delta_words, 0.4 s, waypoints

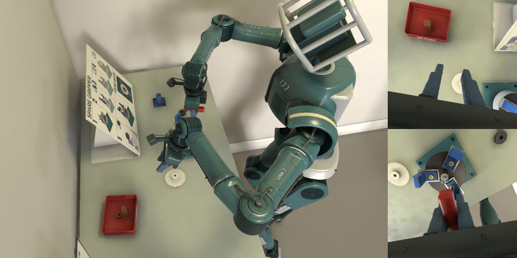R -6 964 868, 0 100 1, 15 -1 99, 15. L -113 950 638, -45 89 1, 2 0 100, 32. Base. Camera 2006, 0 77 64, 100 1 0

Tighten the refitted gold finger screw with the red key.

R down 1 away 1 cw 40 close 15 L right 0 B500500500
